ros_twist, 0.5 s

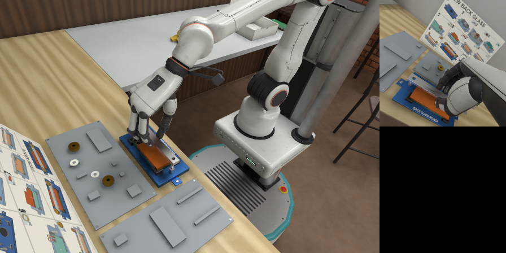R 527 -42 82, -1 1 -100, 100 -1 -1, 18, tips 22 47 176, 34 85 178, 9 86 178, -15 60 79, -31 59 72. Base. Camera 837 396 616, -53 -52 -67, -77 63 12

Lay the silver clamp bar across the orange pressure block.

twist: {linear: {x: 0.000, y: 0.001, z: -0.042}, angular: {x: -0.03, y: 0.01, z: -0.03}}
gripper: {position: 0.003}
thumb: {thumb_x: 0.000, thumb_y: 0.000, thumb_z: 0.000}
index: {index_x: 0.000, index_y: 0.000, index_z: 0.000}
middle: {middle_x: 0.000, middle_y: 0.000, middle_z: 0.000}
ring: {ring_x: 0.000, ring_y: 0.000, ring_z: 0.000}
little: {little_x: 0.000, little_y: 0.000, little_z: 0.000}
cmd_vel: {linear: {x: 0.000, y: 0.000}, angular: {z: 0.000}}
